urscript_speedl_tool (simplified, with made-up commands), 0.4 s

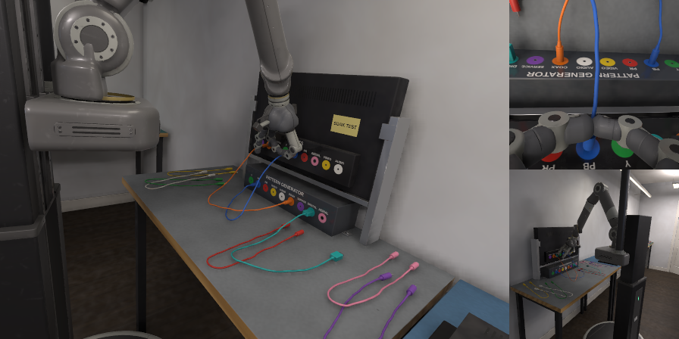R 115 198 876, 22 92 32, -64 -11 76, 0, tips 0 -12 158, 30 94 177, 0 6 162, -30 95 176. Base. Camera 391, 3 28 96, 99 -11 0

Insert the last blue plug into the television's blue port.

speedl(in_tool([-0.027, -0.001, 0.013, 0.00, 0.00, 0.00]), a=5)
rq_move(255)
set_thumb([0.000, 0.000, 0.002])
set_index([0.000, 0.000, 0.000])
set_middle([0.000, 0.000, 0.000])
set_ring([0.000, 0.000, 0.000])
set_base([0.000, 0.000, 0.000])
